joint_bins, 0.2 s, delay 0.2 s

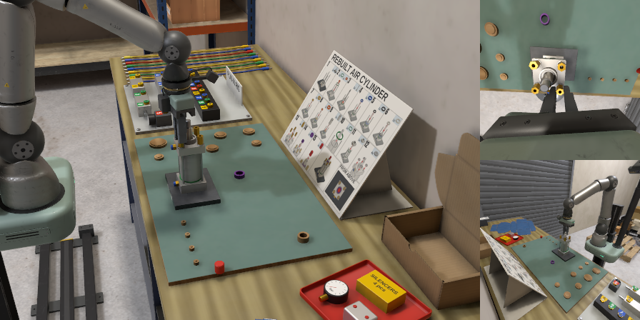R joints -12 4 -28 116 2 60 -26, 423 -104 1046, 0 0 -100, 14 -99 0, 14. Torso joints 487. Base. Camera 244 -1329 1667, 23 84 -49, 96 -26 -1

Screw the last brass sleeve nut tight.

100 129 98 128 130 128 205 24 128 128 128 128
